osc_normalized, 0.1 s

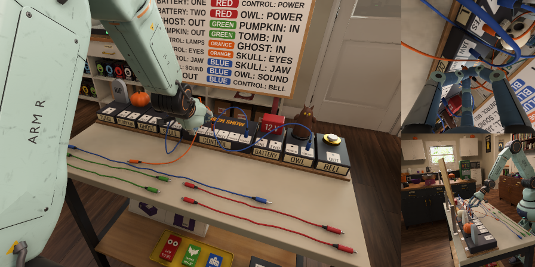R 569 15 92, 73 2 -68, 68 -1 73, 1, tips 0 -6 142, 10 1 143, -10 2 143. Base. Camera -41 -224 491, 77 30 -56, 36 -93 0

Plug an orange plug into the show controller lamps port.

[0.012, 0.001, -0.006, 0.005, 0.005, 0.000, 1.00, 0.000, 0.000, 0.000, 0.000, 0.000, 0.000, 0.000, 0.000, 0.000, 0.000, 0.000, 0.000]
